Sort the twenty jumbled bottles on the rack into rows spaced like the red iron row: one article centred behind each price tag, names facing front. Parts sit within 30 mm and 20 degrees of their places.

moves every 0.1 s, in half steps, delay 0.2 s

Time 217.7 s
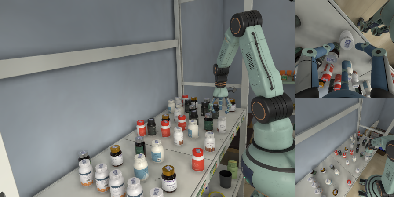C516 R605614558500600500465500406062t500461647i534519647m466519647e610493494

hold
R500500500500500500500
hold
R500502500
R500512500
R500522497
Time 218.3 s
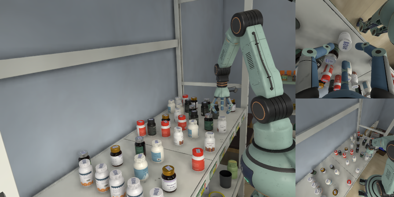C516 R605615557500600500465500406062t500461647i534519647m466519647e610493494

R500532497
R500536500t500507500i495497500m505497500
R498532501t500513500i489494500m510494500
R500526500t500509500i492496500m508496500
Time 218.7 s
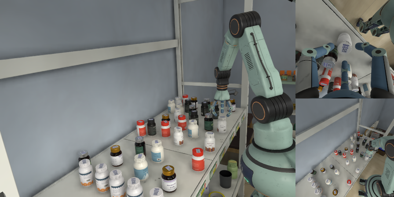C516 R605621557500600500465500406060t500462647i533519647m467519647e609495498

R500520500t500506498i492496498m508496498
R499512498t500513495i484491493m516491493
R500506500t500520492i477486489m523487489
Rt500520492i477486489m523487489
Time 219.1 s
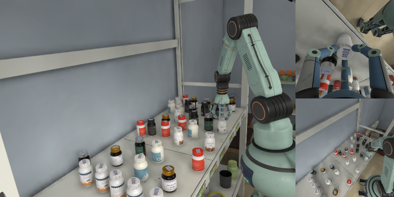C516 R605625557500600500465500406038t500473646i523514645m477513645e608496501

hold
R500498500
R500484500m522487489
R500468500
R500458500
